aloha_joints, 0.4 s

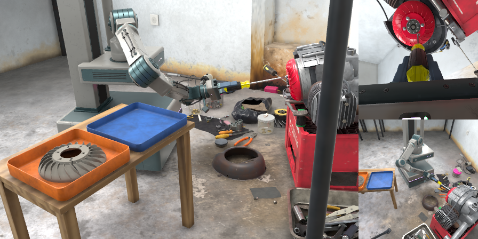R joints 62 105 40 121 -63 -80 73, 553 3 374, 97 13 19, 6 65 -75, 31. Torso joints 107. Base. Camera 745 -1589 952, -25 87 -42, 97 25 -6
[1.075, 1.833, 0.700, 2.110, -1.100, -1.389, 1.282, 0.28, 0.107, 0.000, 0.000, 0.000]

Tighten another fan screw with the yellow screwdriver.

[0.942, 1.729, 0.614, 2.111, -1.014, -1.550, 0.513, 0.19, 0.107, 0.000, 0.000, 0.000]
